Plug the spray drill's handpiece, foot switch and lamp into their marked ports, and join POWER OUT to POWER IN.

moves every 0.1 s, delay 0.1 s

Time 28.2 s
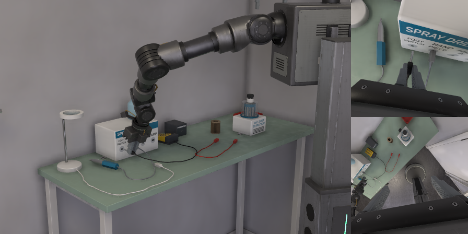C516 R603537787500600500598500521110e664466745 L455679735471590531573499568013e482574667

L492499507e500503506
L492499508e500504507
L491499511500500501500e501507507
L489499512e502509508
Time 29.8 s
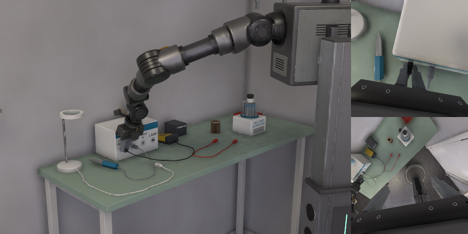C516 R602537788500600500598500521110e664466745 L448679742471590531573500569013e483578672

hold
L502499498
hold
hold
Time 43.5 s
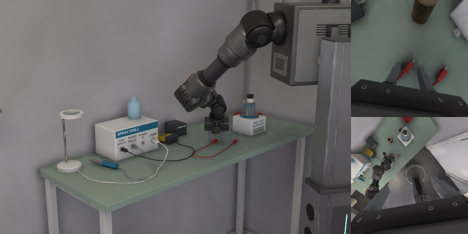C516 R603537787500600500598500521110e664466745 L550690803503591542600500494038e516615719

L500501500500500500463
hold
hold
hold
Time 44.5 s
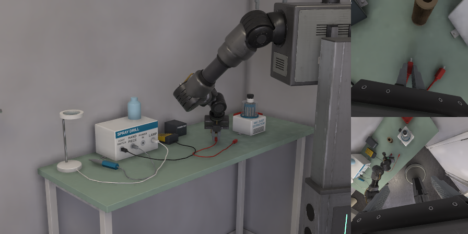C516 R603537787500600500598500521110e664466745 L549685803502591542600500495013e513613718

L473469478500490500500
L459484471500487500500
L452497466499485500500
L449500466500484500500
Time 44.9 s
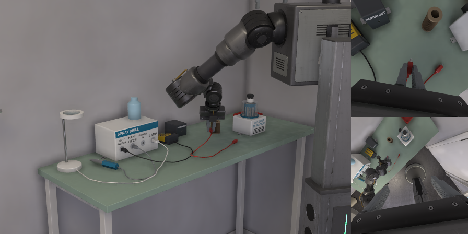C516 R603537788500600500598500521110e664466745 L538674793496590542600500509013e504608709

L450500466500484500500
L449500466500484500500
L450500466500484500500
L450500466500485501500e479477467
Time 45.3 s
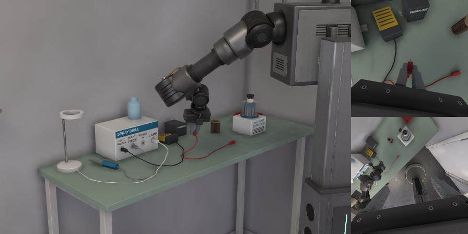C516 R603537787500600500598500521110e664466745 L518674780487591540595500531013e496602694

L450500465500485501500
L450500465500484500500
L450500466500484500500
L451500468500485500500
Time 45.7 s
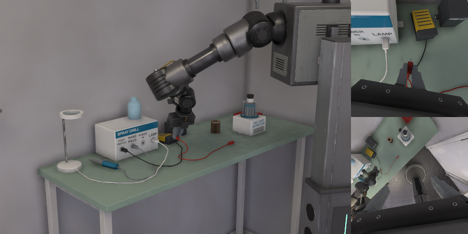C516 R603537787500600500598500521110e664466745 L498674766479590537586500551013e489593682

L453505476500486500500
L457509484500488500500
L467511494500491501500
L477510500500494501500
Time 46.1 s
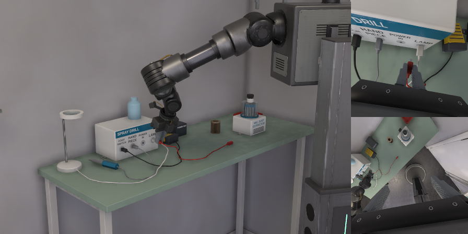C516 R603537787500600500598500521110e664466745 L480677757472590533576499565013e487588677

L488507503
L494503502500498500500
hold
L500500500
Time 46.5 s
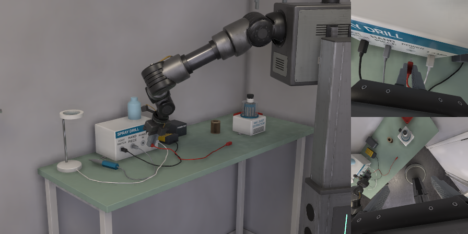C516 R603537787500600500598500521110e664466745 L475679758471590531572500569013e487590678

hold
hold
hold
hold
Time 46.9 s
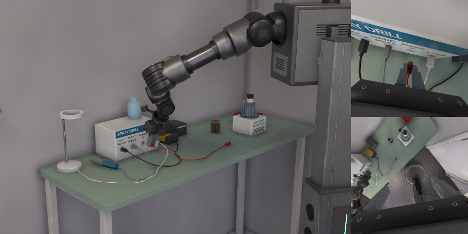C516 R603537787500600500598500521110e664466745 L475679758471590531572500569013e487590678

hold
L501499500
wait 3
L495500503
L491500505499501500500
L490500506
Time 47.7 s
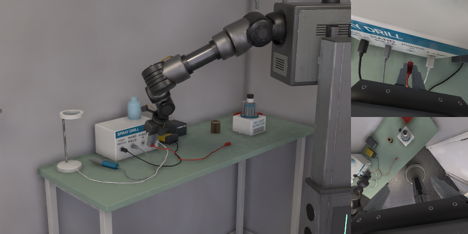C516 R603537787500600500598500521110e664466745 L474679759471590531572500569013e487590679

L492500506
L494500505500500501500
L494499506
L494499508501500501500
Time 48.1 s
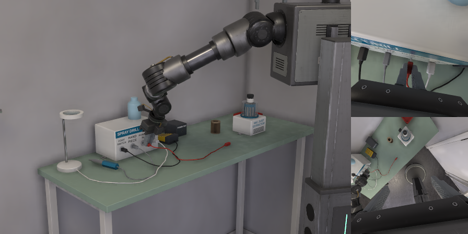C516 R603537787500600500598500521110e664466745 L470679761470591530573501569013e488591681

L491499511502500501500
L490499513
L488499515503500502500
R498501503 L489499514
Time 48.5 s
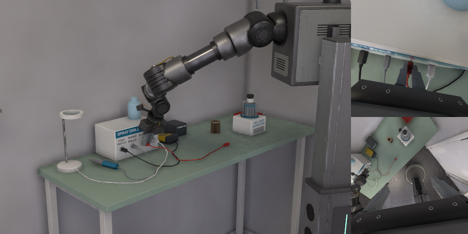C516 R603537786500600500598500522110e664466745 L469679762471591530573501568013e488592683

L490499513
L493499510
L496499506502500501500
L500499503
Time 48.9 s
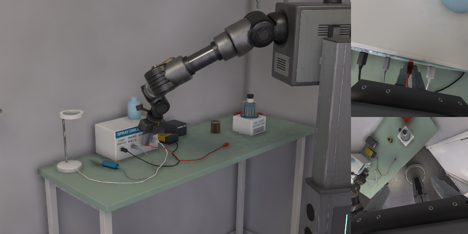C516 R604537786500600500598500522110e664466745 L469679762470591530573501568013e488592683

L502499500501500500500
L503499500
R501500500 L503499499
L503499500
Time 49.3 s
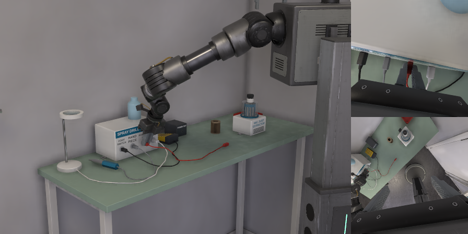C516 R603537788500600500598500521110e664466745 L469679762470591530573501568013e488592682

hold
hold
L501499500500500500500
hold
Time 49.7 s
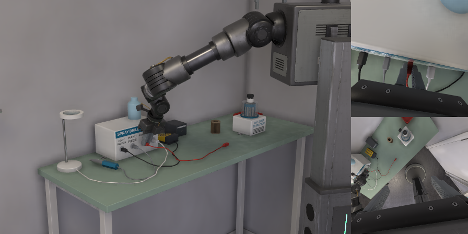C516 R602537787500600500598500521110e664466745 L469679762470590531573501568013e488592682

hold
hold
L501499499500500500512
hold
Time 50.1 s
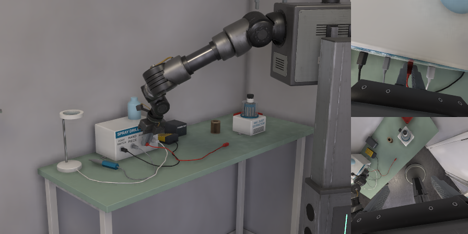C516 R603537787500600500598500521110e664466745 L469679762470590530573501568015e488592682

hold
hold
L502497500
R501500501 L507488498
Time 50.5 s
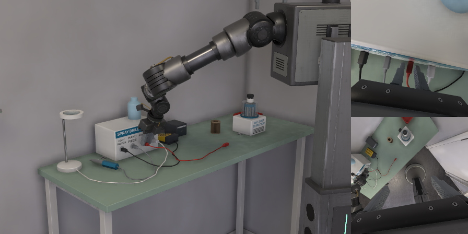C516 R603537787500600500598500521110e664466745 L469679762470590530573501568025e488592682

L517481497500503499500
L534481502500508499500
L549486508500512500500
L558493515500515500500
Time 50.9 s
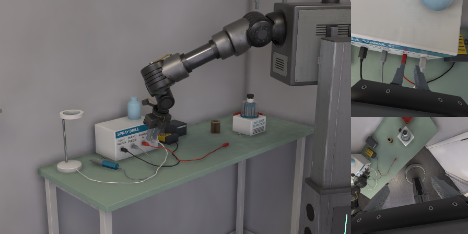C516 R603537787500600500598500521110e664466745 L481672763474591533579500562025e487589680

L558497518500516500500
L559499519500517499500
L559500518500517499500
L560500518500517500500
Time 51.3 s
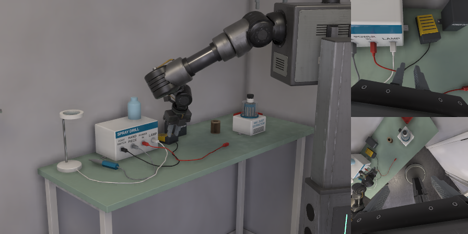C516 R603537788500600500598500521110e664466745 L504672770482591538591500542025e491596686

L560499518500517500500
L560500518500517500500e516519527
L559500518500516499500
L559500518500516499500
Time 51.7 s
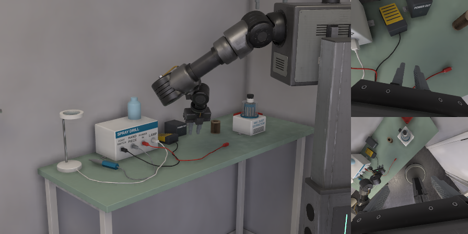C516 R603537787500600500598500521110e664466745 L528671777491591542598500520025e497604696

L559501518500517499506
L558507517500517500500
L555514515500517500515
L544520512500515500500
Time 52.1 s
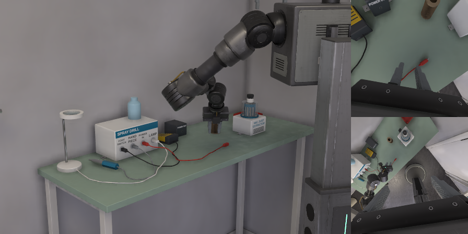C516 R603537788500600500598500521110e664466745 L551674784501591542600500497040e507613707

L531521509500511500503
L519516505500507500500
L510509502
L503504500
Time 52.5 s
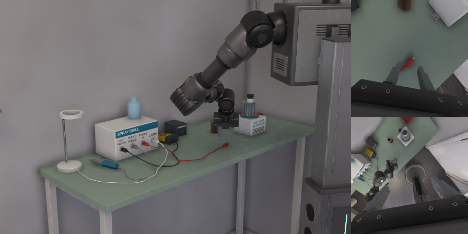C516 R603537788500600500598500521110e664466745 L560680787506591542599500486043e513617709

L501501499500501499500
hold
hold
hold
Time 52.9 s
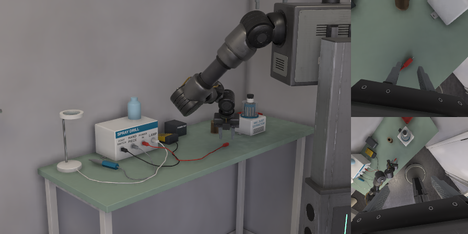C516 R603537788500600500598500521110e664466745 L560681787507591542599499485043e513617709

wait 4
L499510503500501501500
L499519506500503501500
L500524507500504501500
L500520508501503500500
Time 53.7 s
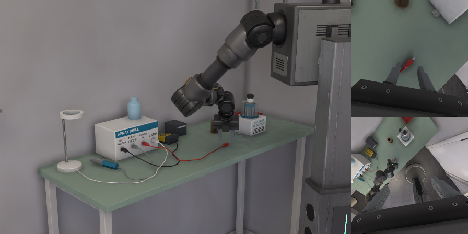C516 R603537787500600500598500521110e664466745 L560686788507591541598500482043e514618709

L500513505501502500500
hold
L500500500
L500500500500500500460
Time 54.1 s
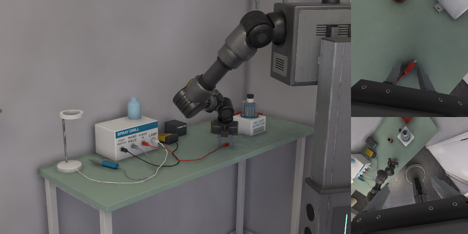C516 R603537788500600500598500521110e664466745 L560690790508590542598500480043e515619709

L500500500500500500460
R500500500 L500500500500500500460
L500500500500500500463
hold
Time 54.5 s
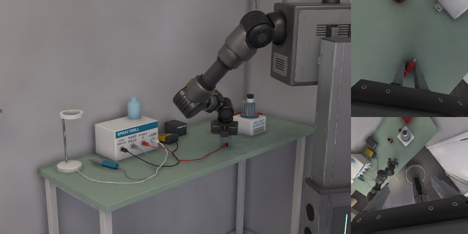C516 R603537788500600500598500521110e664466745 L560690790508591542598500480014e515619709

hold
hold
hold
L500491500500499500500
L498481502500497500500
